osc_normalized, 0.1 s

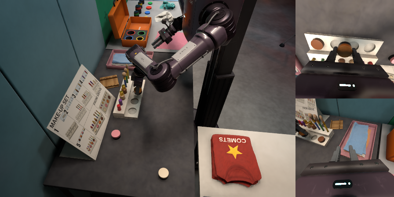R 258 -269 169, 81 14 -57, 17 -99 -1, 26. L 407 46 86, 13 -3 -99, 25 97 0, 47. Base. Camera 442 918 963, -7 -67 -74, -99 14 -3

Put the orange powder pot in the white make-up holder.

[0.000, -0.002, 0.000, 0.000, 0.000, 0.000, 0.52, 0.010, -0.074, -0.023, 0.000, 0.000, 0.000, 0.21, 0.000, 0.000, 0.000]
